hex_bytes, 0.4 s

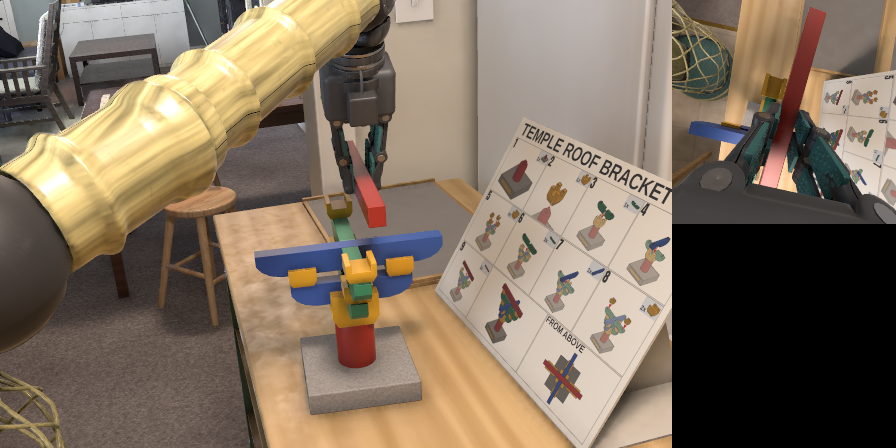R 8 289 887, -3 95 31, 99 -1 11, 19. Camera 560, -3 38 93, 100 7 0

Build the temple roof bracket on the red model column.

5BE6F180E81080C7EEE55
